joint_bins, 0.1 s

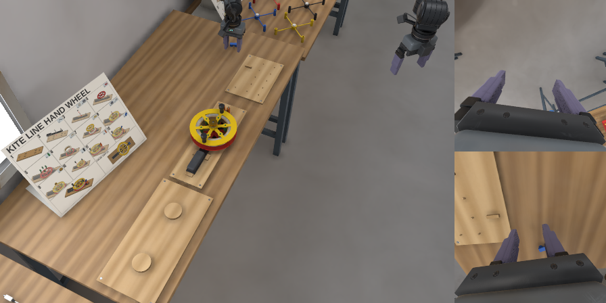R joints -34 62 -67 86 14 -19 -66, -97 -429 873, 0 0 -100, -63 -77 0, 47. L joints 16 -10 -30 84 0 -103 32, 463 -18 1117, 0 0 -100, 0 100 0, 94. Torso joints 743. Base. Camera 1260 -938 2097, -55 20 -81, 34 94 0

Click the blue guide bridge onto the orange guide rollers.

125 120 121 120 138 130 112 128 128 128 128 128 128 128 128 255 128 128 128 128
